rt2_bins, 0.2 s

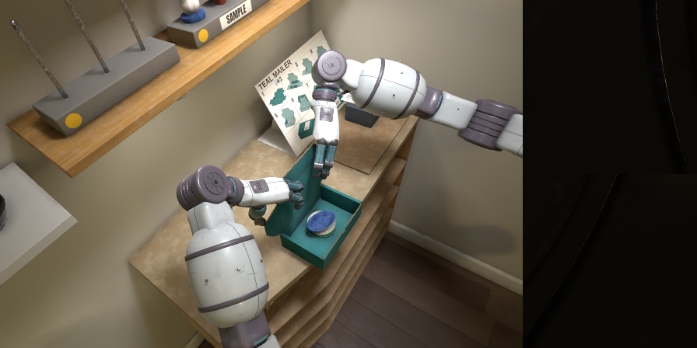R 774 -89 1042, 4 23 -97, -59 79 16, 82, tips 21 7 153, 29 108 154, 6 111 154. L 755 112 1039, 9 -22 -97, 39 91 -17, 79, tips 21 -8 153, 30 -108 155, 6 -108 155. Base. Camera 381 412 1722, 54 -39 -74, -70 -70 -14

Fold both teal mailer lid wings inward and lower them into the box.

0 128 128 128 128 128 128 85 128 129 128 128 129 129 128 126 128 128 128 129 128 128 128 85 128 128 128 128 128 128 128 128 128 128 128 128
